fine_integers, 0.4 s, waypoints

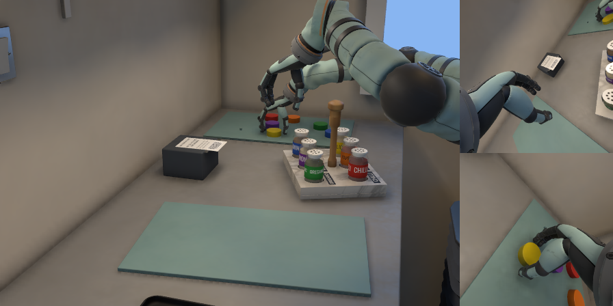R 701 -350 26, 0 0 -100, 99 -14 0, 58, tips 13 4 105, 20 75 106, 5 74 105. L 583 120 239, 1 0 -100, -97 26 -1, 47, tips 13 -10 104, 20 -69 105, 6 -69 106. Base. Camera 370 1195 530, 27 -90 -35, -96 -29 -1
70125,-34967,2562,23729,20554,-20,5794,1267,402,10475,2028,7473,10555,501,7439,10518,58330,11966,23905,-19047,24891,-186,4667,1257,-978,10441,2048,-6870,10509,580,-6939,10554,0,0,0

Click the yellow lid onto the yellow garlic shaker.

70079,-35059,2529,23734,20544,-16,5232,1267,902,10475,2027,6973,10555,501,6839,10518,58303,11989,23924,-19047,24889,-180,4694,1263,-967,10441,2044,-6841,10510,576,-6979,10555,2,2,-1
